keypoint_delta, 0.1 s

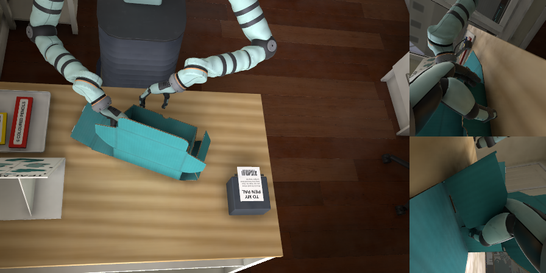R -45 1194 530, 9 78 -61, 94 -28 -21, 0, tips 12 35 103, 17 44 105, 7 45 106. L 54 1169 651, -12 94 -32, 99 14 5, 56, tips 13 -5 105, 18 -73 106, 3 -74 105. Base. Camera 1221, 18 89 42, 98 -19 0

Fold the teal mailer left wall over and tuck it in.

R500503499499501499499501499t504524488i500482491m497488493 L489499495505501501497500500t500500500i500500500m500500500 B500500500
